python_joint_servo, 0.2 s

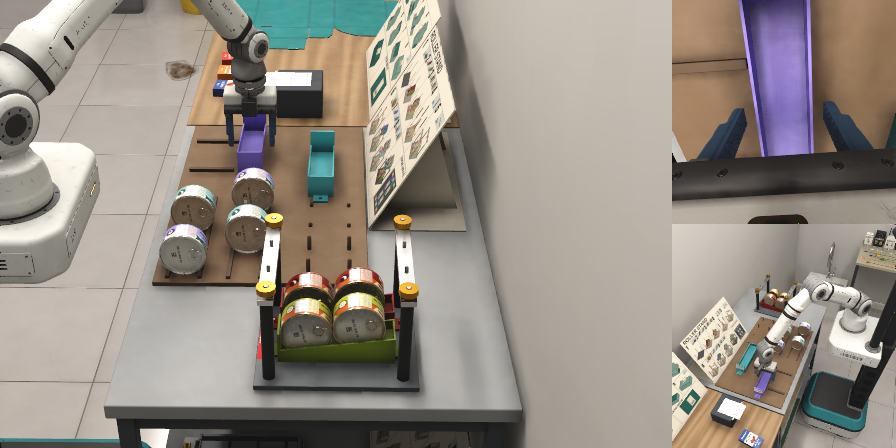R joints -51 54 89 0 38 140, 435 469 44, -1 0 -100, 100 2 -1, 78. Torso joints 610. Base. Camera 616 -1439 1044, 0 84 -54, 100 0 1
arm.servo_j([-0.894, 0.936, 1.547, 0.008, 0.661, 2.440])
arm.gripper.move(0.078)
torso.move(0.610)
base.move(0.000, 0.000, 0.000)

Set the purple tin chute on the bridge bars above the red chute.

arm.servo_j([-0.893, 0.952, 1.548, 0.009, 0.642, 2.438])
